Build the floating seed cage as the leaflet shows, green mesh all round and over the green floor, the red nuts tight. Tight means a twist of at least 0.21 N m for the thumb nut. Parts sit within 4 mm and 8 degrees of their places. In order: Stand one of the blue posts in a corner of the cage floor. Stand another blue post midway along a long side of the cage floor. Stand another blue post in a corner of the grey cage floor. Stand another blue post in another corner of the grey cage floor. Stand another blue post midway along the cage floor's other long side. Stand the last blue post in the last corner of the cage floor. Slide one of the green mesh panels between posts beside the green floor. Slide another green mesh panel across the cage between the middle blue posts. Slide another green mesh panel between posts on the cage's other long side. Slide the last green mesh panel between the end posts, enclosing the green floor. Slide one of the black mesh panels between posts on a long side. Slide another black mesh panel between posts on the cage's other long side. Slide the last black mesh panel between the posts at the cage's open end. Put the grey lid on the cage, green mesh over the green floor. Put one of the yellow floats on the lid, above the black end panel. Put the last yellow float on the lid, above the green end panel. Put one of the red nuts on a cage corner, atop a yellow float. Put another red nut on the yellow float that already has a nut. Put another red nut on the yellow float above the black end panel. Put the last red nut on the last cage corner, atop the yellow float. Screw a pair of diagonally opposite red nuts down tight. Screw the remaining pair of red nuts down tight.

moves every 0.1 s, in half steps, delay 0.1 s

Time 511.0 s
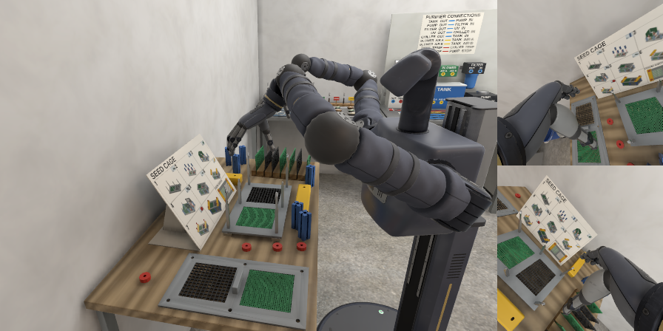C524 R521579547500600500400500495096t515488623i521606624m504606625r487607622l472604602e618552575 L498579456500600500600500505096t515512623i521394624m504394625r487393622l472396602e533546378

hold
R500496500 L500496500
R500484500e500484500 L500484500e500484500
R500470500e500468500 L500470500e500468500
R502456499e500458500 L502456499e500458500
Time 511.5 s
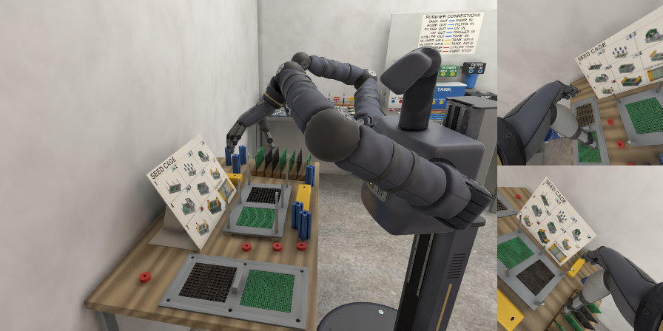C524 R521576548500600500400500495096t515488623i521606624m504606625r487607622l472604602e618551575 L498576456500600500600500505096t515512623i521394624m504394625r487393622l472396602e534545379

R502448499e499454498 L502448499e503454501
R500448500e499456498 L500448500e503454501
R500456500e498460501 L500458500e500460500
R500462500e500460500 L500462500e499462498
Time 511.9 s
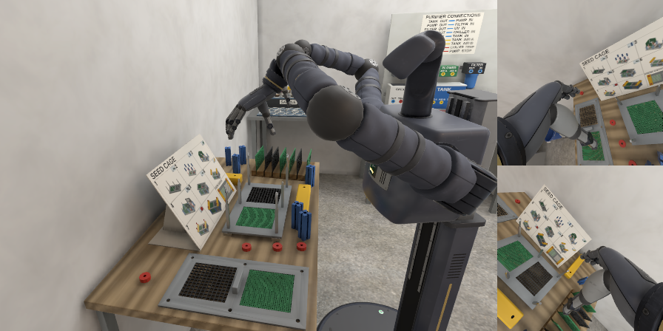C524 R521565548500600500400500495096t515488623i521606624m504606625r487607622l472604602e618541574 L498565456500600500600500505096t515512623i521394624m504394625r487393622l472396602e534535379

R500460500e500460500 L500460500e500460500
R500462500e500460500 L500462500e500460500
R501462497e500460500 L502462499e500460500
R501460497e500460500 L500462500e500460500
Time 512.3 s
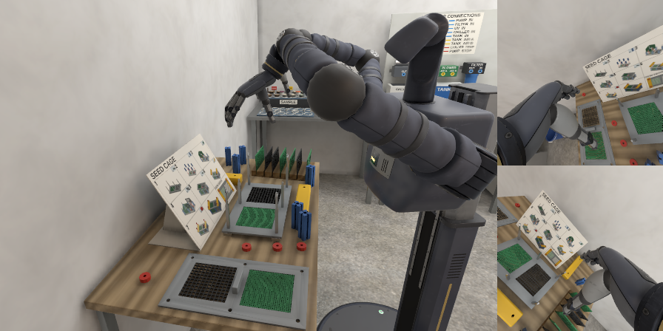C524 R521557548500600500400500495096t515488623i521606624m504606625r487607622l472604602e618532574 L498557456500600500600500505096t515512623i521394624m504394625r487393622l472396602e534526379

R500464500e501462502 L499464498e499462498
R500474500e501466502 L500474500e496468497
hold
L500498500
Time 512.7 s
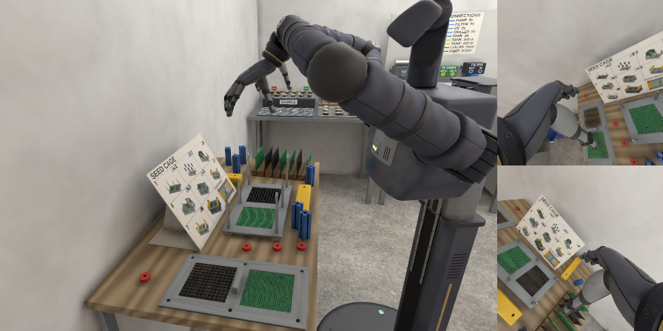C524 R521550547500600500400500495096t515488623i521606624m504606625r487607622l472604602e618524575 L498550456500600500600500505096t515512623i521394624m504394625r487393622l472396602e534518379

hold
hold
R500498500
E502500
E519502
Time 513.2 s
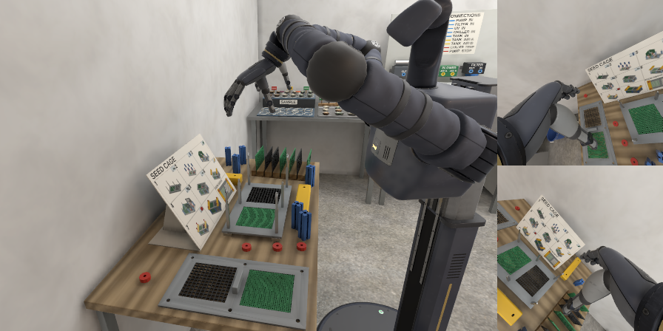C524 R521550547500600500400500495096t515488623i521606624m504606625r487607622l472604602e618524575 L498550456500600500600500505096t515512623i521394624m504394625r487393622l472396602e533518379

E548506
E580510
E600513
E600513
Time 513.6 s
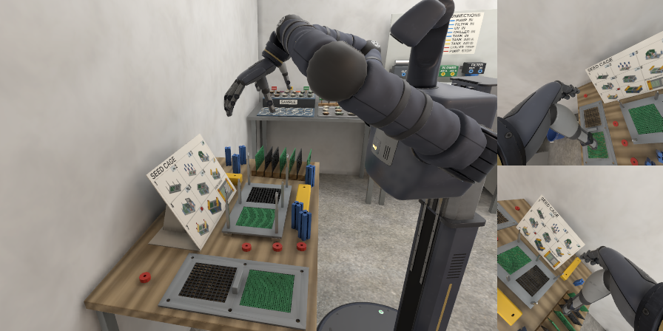C524 R521550547500600500400500495096t515488623i521606624m504606625r487607622l472604602e618524575 L498550456500600500600500505096t515512623i521394624m504394625r487393622l472396602e533518379

E579510
hold
hold
hold
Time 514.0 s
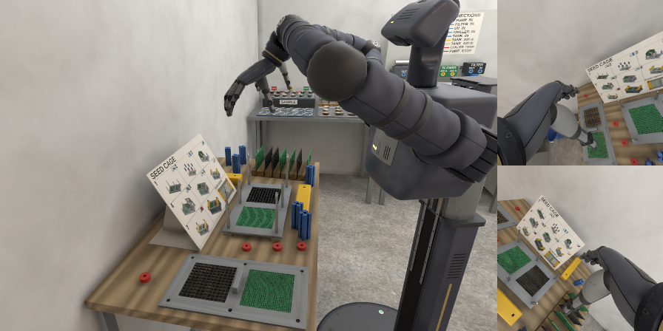C524 R521550547500600500400500495096t515488623i521606624m504606625r487607622l472604602e618524575 L498550456500600500600500505096t515512623i521394624m504394625r487393622l472396602e533518379

hold
hold
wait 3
L502502500502500498500
L504506500504500494500
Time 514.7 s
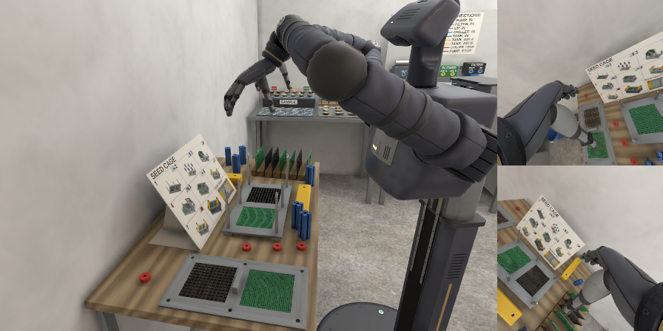C524 R521550547500600500400500495096t515488623i521606624m504606625r487607622l472604602e618524575 L498550456500600500600500505096t515512623i521394624m504394625r487393622l472396602e533518379

L508510500508500490500
L510514502513498487500
L514516503517498483500
L518518503521496477500
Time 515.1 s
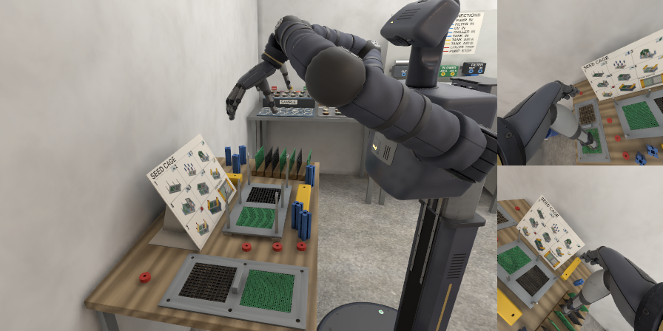C524 R521550547500600500400500495096t515488623i521606624m504606625r487607622l472604602e618524575 L500552457507600506600493505096t515512623i521394624m504394625r487393622l472396602e532520377

L524520505525496471500e491530474
L528518505530494467500e491534470
L532516506532492464500e492540466
L534512504534492460500
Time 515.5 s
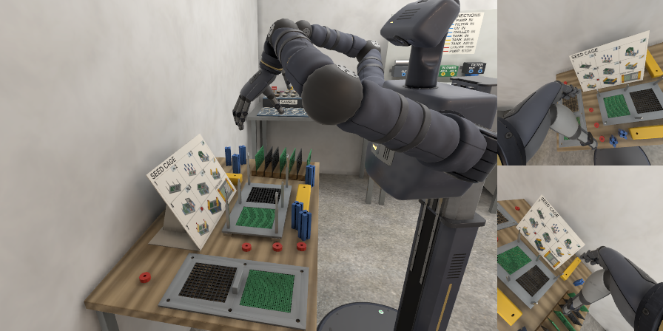C524 R521550547500600500400500495096t515488623i521606624m504606625r487607622l472604602e618524575 L506556459526593525596472505096t515512623i521394624m504394625r487393622l472396602e530527371

L536508502538490454500
L536500498540486450500
L536492494541484446500
L537482488541484440500
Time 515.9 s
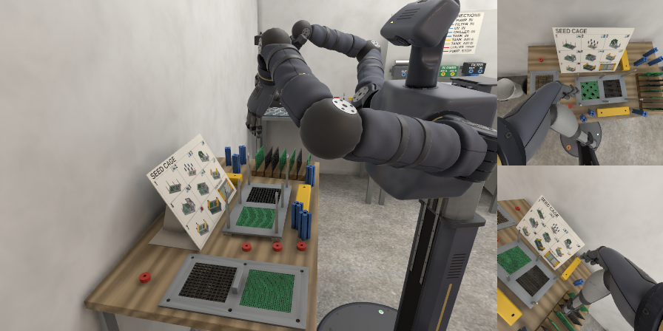C524 R521550548500600500400500495096t515488623i521606624m504606625r487607622l472604602e618524575 L515557461551569552580441500096t515512623i521394624m504394625r487393622l472396602e529539362

L533474482541482434500
L525466475541480430500
L518458465542478426500
L510452452542478422500
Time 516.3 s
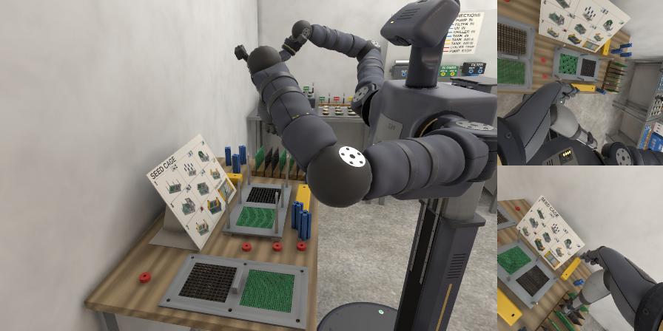C524 R521550547500600500400500495096t515488623i521606624m504606625r487607622l472604602e618524575 L522550458564520575544412485096t515512623i521394624m504394625r487393622l472396602e531555352

L503450440540480418500
L491450430538480414500
L482450419536482412500
L474454409536484410500
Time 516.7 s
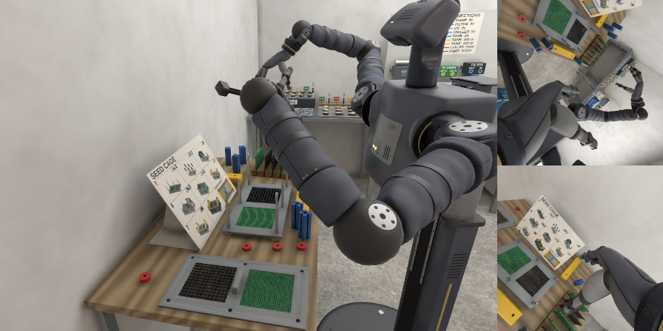C524 R521550547500600500400500495096t515488623i521606624m504606625r487607622l472604602e618524575 L522536446543460581491409460096t515512623i521394624m504394625r487393622l472396602e540571339

L467462400537488406500
L461472392537490404500e580556452
L457480388535492404500e584546454
L457490386535496404500
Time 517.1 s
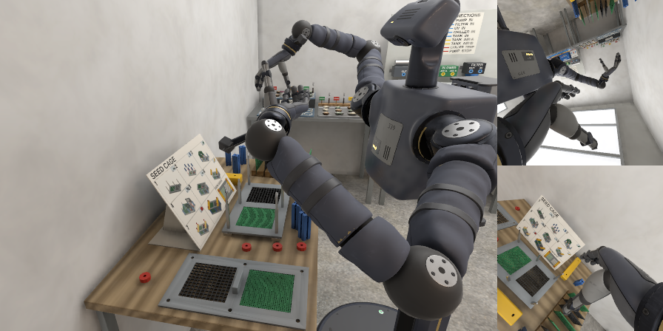C524 R521550547500600500400500495096t515488623i521606624m504606625r487607622l472604602e618524575 L513526424491427567443448436096t515512623i521394624m504394625r487393622l472396602e556583327

L459500388537500404500
L461510392537504404500
L465520400539508404500
L466528410539508404500e584482470
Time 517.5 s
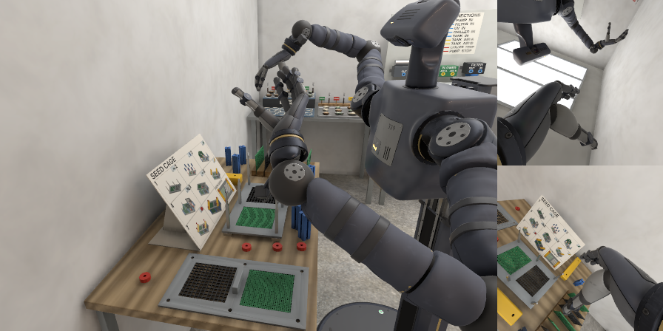C524 R521550547500600500400500495096t515488623i521606624m504606625r487607622l472604602e618524575 L502527398438439549429517431096t515512623i521394624m504394625r487393622l472396602e576586317

L472536425539510404500e579472474
L475540439541512406500e571458475
L478544451540512410500e559450481
L480548465538510414500e547450486
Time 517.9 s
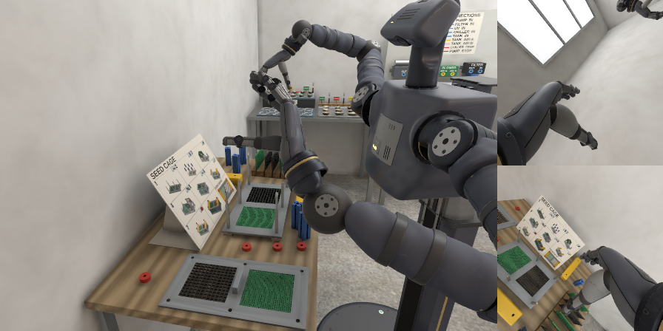C524 R521550547500600500400500495096t515488623i521606624m504606625r487607622l472604602e618524575 L494536381412483543461578451096t515512623i521394624m504394625r487393622l472396602e594579310

L481550477536506420500e537456490
L481548481529500429500e522468495
L483546481521494441500
L487542475510490452500
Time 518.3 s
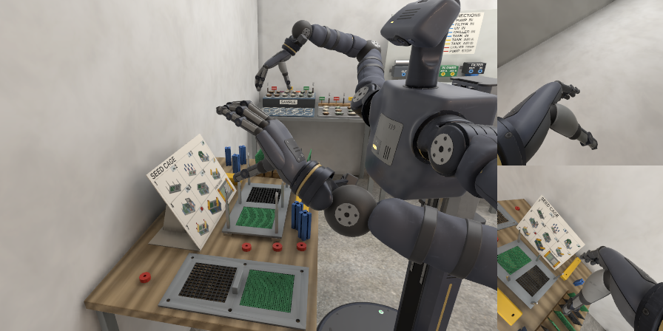C524 R521550547500600500400500495096t515488623i521606624m504606625r487607622l472604602e618524575 L490548375416525549514596476096t515512623i521394624m504394625r487393622l472396602e602569308

L494536468502488464500
L498532460497486470500e522528503
L504530452495486474500e524530505
L513530447491486476500e526528507
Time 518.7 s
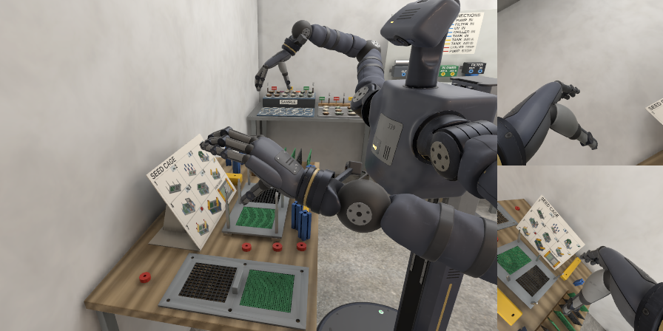C524 R521550547500600500400500495096t515488623i521606624m504606625r487607622l472604602e618524575 L489558368423547543544588482096t515512623i521394624m504394625r487393622l472396602e606572308

L519530445491488478500e532528508
L525528445491490478500e532524508
L531528447491490478500e534518508
L537528448491490478500e538512508
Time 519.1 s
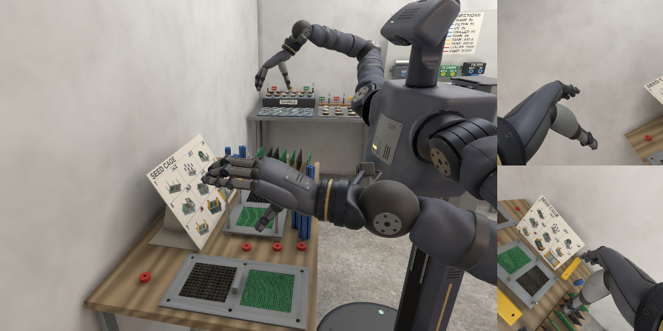C524 R521550547500600500400500495096t515488623i521606624m504606625r487607622l472604602e618524575 L493565356430563533561577482096t515512623i521394624m504394625r487393622l472396602e612578310

L540528450491492478500e534512510
L544524452491494478500e534512510
L546522454491496480500e538502508
L550520458491496480500e538496508
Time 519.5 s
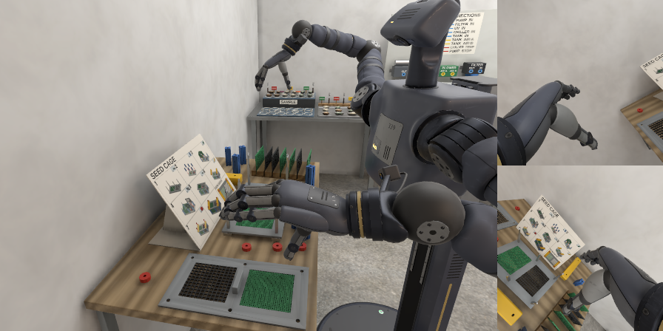C524 R521550547500600500400500495096t515488623i521606624m504606625r487607622l472604602e618524575 L502571345440576525574565482096t515512623i521394624m504394625r487393622l472396602e620581312

L550518460491496480500e532502510
L550514464491496482500e530500509
L550512468491498482500e532494508
L549510472491500482500e528492507
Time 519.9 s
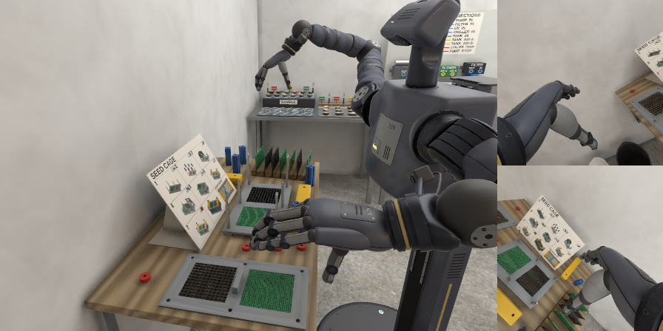C524 R521550547500600500400500495096t515488623i521606624m504606625r487607622l472604602e618524575 L514576336451585518583552480096t515512623i521394624m504394625r487393622l472396602e628581314

L545508474493498484500e526492507
L543506478495498486500e526492507
L541504482493500488500e522494507
L535502484494500490500e522494507
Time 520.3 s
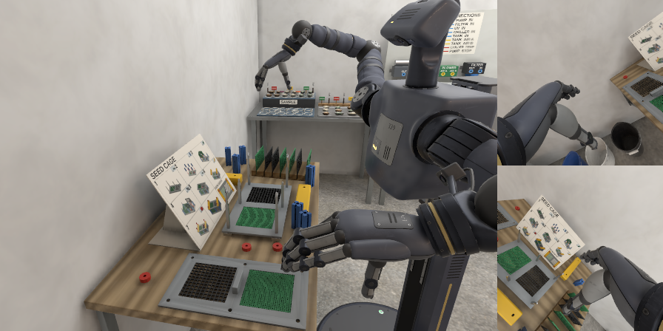C524 R521550547500600500400500495096t515488623i521606624m504606625r487607622l472604602e618524575 L524578330462592513589540479096t515512623i521394624m504394625r487393622l472396602e634579316

L531502487494500490500e516492505
L527502489494500492500e514492505
L522500491496500494500e514494505
L516500493498500494500
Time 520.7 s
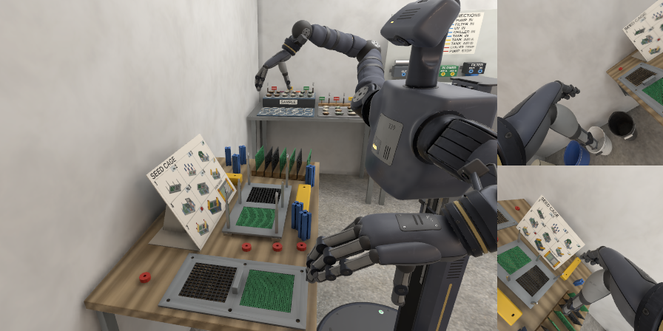C524 R521550547500600500400500495096t515488623i521606624m504606625r487607622l472604602e618524575 L532579327468594508592533477096t515512623i521394624m504394625r487393622l472396602e638578317

L512500497
R500500500 L506500498
hold
hold
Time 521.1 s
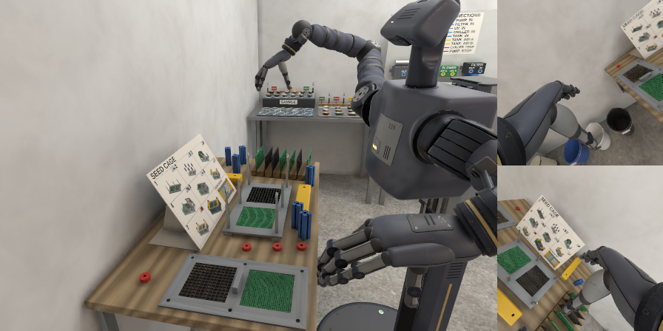C524 R521550547500600500400500495096t515488623i521606624m504606625r487607622l472604602e618524575 L535579326471595507592530477096t515512623i521394624m504394625r487393622l472396602e640578318

hold
R498500498
R496502494500496500500
R491504488502492500500
R487508479502488498500
R483512473500486498500
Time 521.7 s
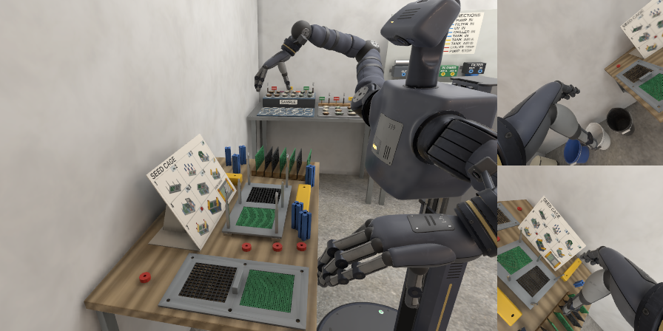C524 R520550546500600501400500492096t515488623i521606624m504606625r487607622l472604602e617524575 L535579325471595507592530477096t515512623i521394624m504394625r487393622l472396602e640578318

R480514467500482500500e463514512
R478514461500478500500e455520516
R478518459500478500500e453522516
R476520457498476502500e451526516
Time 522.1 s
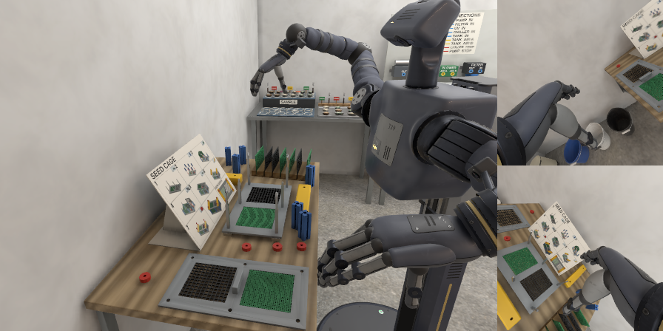C524 R516553539501600501402501479096t515488623i521606624m504606625r487607622l472604602e609526577 L535579325471595507592530477096t515512623i521394624m504394625r487393622l472396602e640578318

R478522453496474502500e453534518
R480524455494474502500e451540516
R482524459492474504500e453550516
R486524463490476506500e461558516
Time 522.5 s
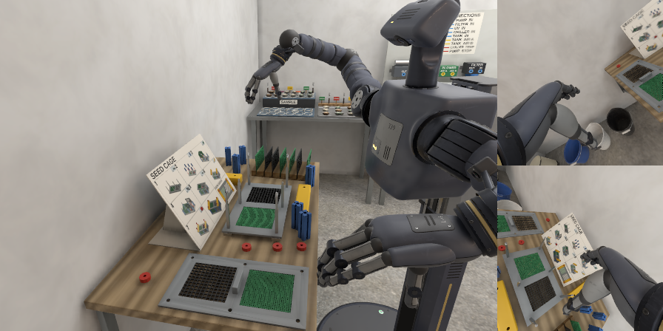C524 R511558529500600499408500460096t515488623i521606624m504606625r487607622l472604602e598532581 L535579325471595507592530477096t515512623i521394624m504394625r487393622l472396602e640578318

R489524469488478507500e469564515
R491524478486482507500e475570513
R493524488486486507500e480574509
R496524498486488509500
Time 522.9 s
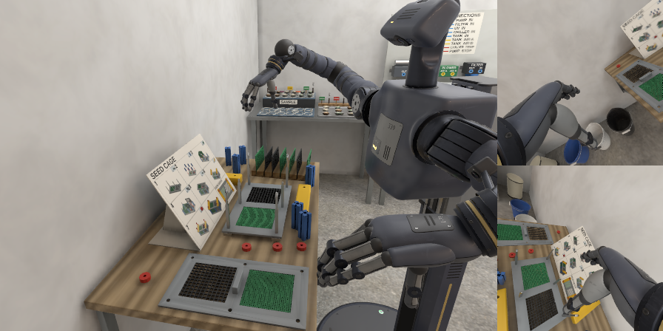C524 R508563522496599490416491446096t515488623i521606624m504606625r487607622l472604602e590546584 L535579325471595508592530477096t515512623i521394624m504394625r487393622l472396602e640578318

R500522510486494509500
R503520520486498509500e518570503
R506522532488502509500e530564499
R508524544492506510500e542558498
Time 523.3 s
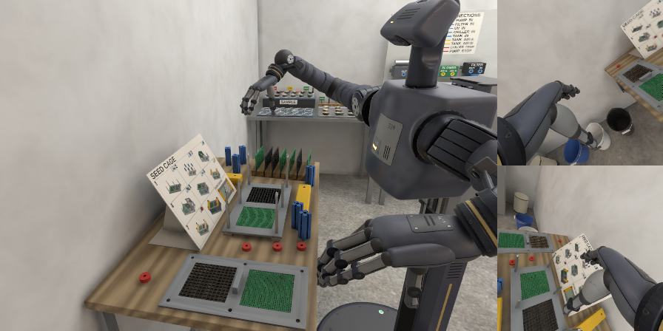C524 R508568523490597479420479443096t515488623i521606624m504606625r487607622l472604602e591562585 L535579325471595508592530477096t515512623i521394624m504394625r487393622l472396602e640578318

R512522551494510510500e544550494
R517522555496512508500e552542493
R521522559500514506500e555536491
R523518561502514506500e559524491
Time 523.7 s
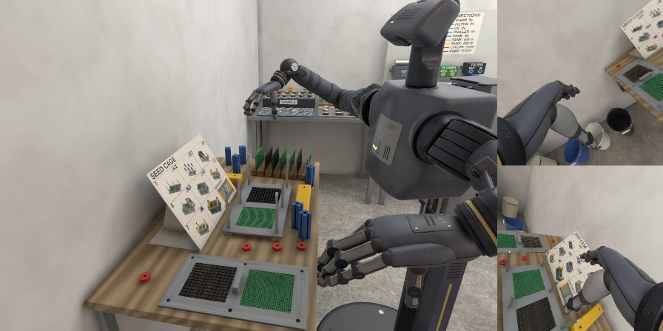C524 R510573533482595475418471450096t515488623i521606624m504606625r487607622l472604602e602574584 L535579326471595508592530477096t515512623i521394624m504394625r487393622l472396602e640578318

R527516559504514504500e557518489
R529514557506516502500e555510489
R527510553506516502500e553504489
R528508549508514502500e549500488
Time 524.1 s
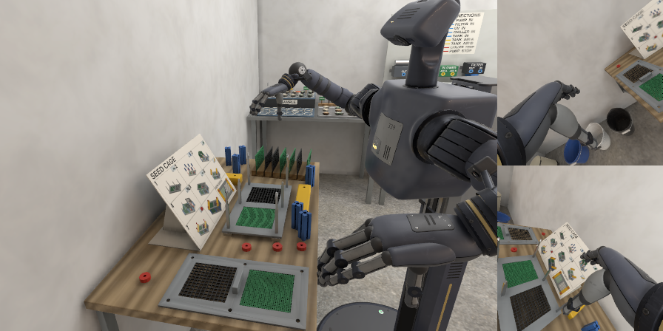C524 R516577547475595479414469459096t515488623i521606624m504606625r487607622l472604602e615578581 L535579326471595508592530477096t515512623i521394624m504394625r487393622l472396602e640578318

R526506543508512502500e543498488
R524506537508510500500e535496490
R519502529506508498500e526496493
R513500521504504498500e516496497
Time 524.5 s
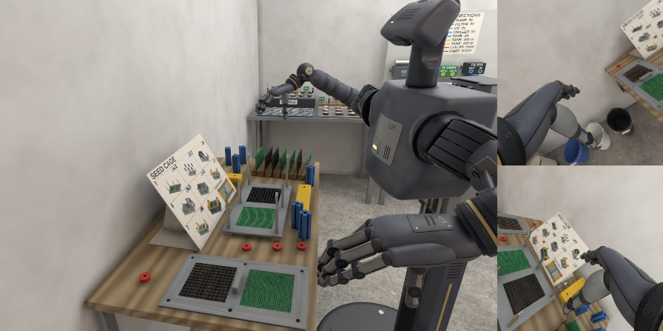C524 R521578557472595487411469466096t515488623i521606624m504606625r487607622l472604602e624578579 L535579325471595508592530477096t515512623i521394624m504394625r487393622l472396602e640578318

R507502512502502500500e512498497
R504500504
hold
R500500500
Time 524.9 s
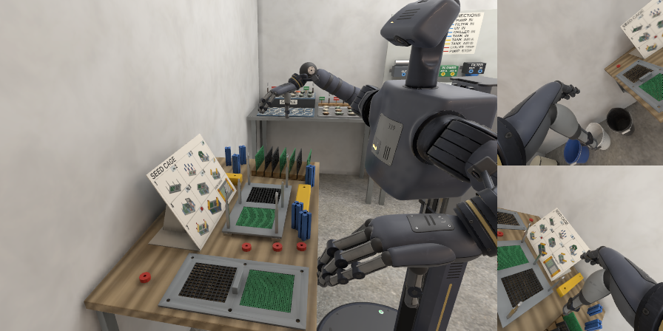C524 R523579560472595490410470467096t515488623i521606624m504606625r487607622l472604602e627577578 L535579325471595508592530477096t515512623i521394624m504394625r487393622l472396602e640578318

hold
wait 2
Ri501500500r500487501l500497502
Ri502500500m501500500r500460494l502476507
Ri502500500m502500500r502440468l506444494
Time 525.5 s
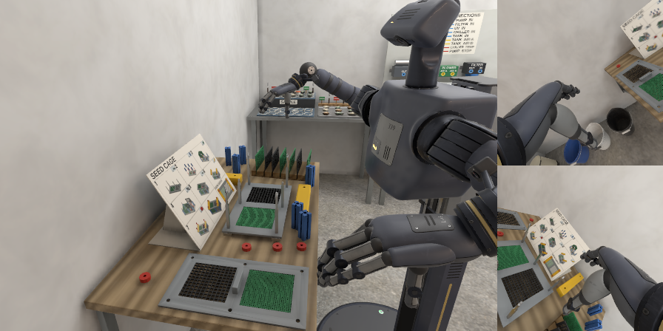C524 R523579560472595489410470467096t515488623i522605624m504606625r487597622l472602604e627577578 L535579325471595507592530477096t515512623i521394624m504394625r487393622l472396602e640578318

Rm502500500r503451451l507440465
Rr503478455l504464454
Rl501493468
Rr500500492l500501487
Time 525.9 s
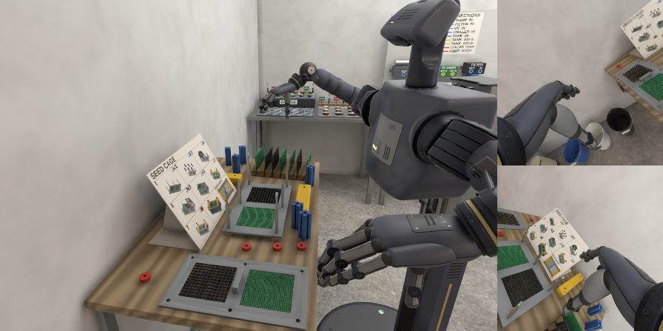C524 R523579560472595489410470467096t515488623i523606624m506606625r490540571l478537568e627577578 L535579325471595507592530477096t515512623i521394624m504394625r487393622l472396602e640578318

Rr500500497l501500495
Rl501500498e494512500
Rl500500499e484532497
Rl500501499e474540497
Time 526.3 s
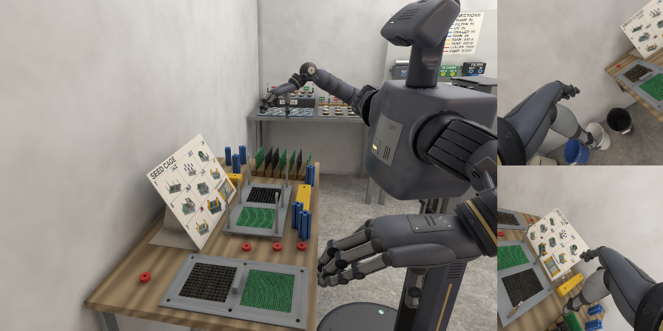C524 R523579560472595489410470467096t515488623i523606624m506606625r490540566l479539561e626578578 L535579325471595508592530477096t515512623i521394624m504394625r487393622l472396602e640578318

Re472542497 L500500500
Re470542495
Re468540494
Re466540492
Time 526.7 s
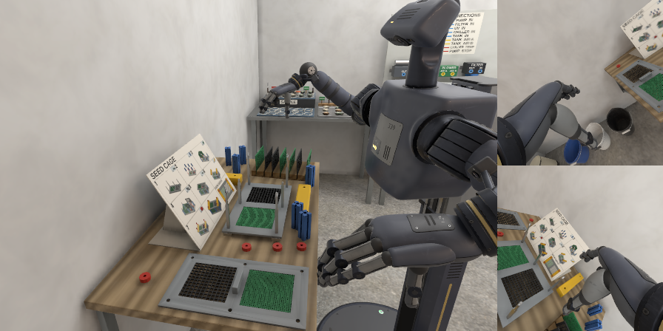C524 R523578560472595489410470467096t515488623i523606624m506606625r490540566l479539560e620587577 L535578325471595507592530477096t515512623i521394624m504394625r487393622l472396602e640578318

Re462542490
Re460538490
Re461538488
Re457536488
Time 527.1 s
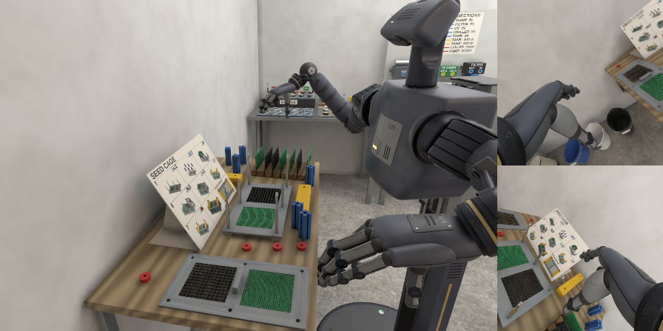C524 R523579560472595489410470467096t515488623i523606624m506606625r490540566l479539560e612596575 L535579325471595507592530477096t515512623i521394624m504394625r487393622l472396602e640578318

Re455534486
Re451534484
Re449532481
Re447530479
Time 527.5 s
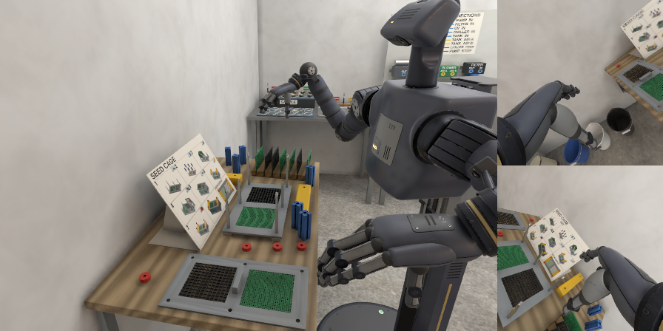C524 R523579560472595489410470467096t515488623i523606624m506606625r490540566l479539560e602604572 L535579325471595507592530477096t515512623i521394624m504394625r487393622l472396602e640578318

Re445528477
Re441524477
Re441522475
Re459512482
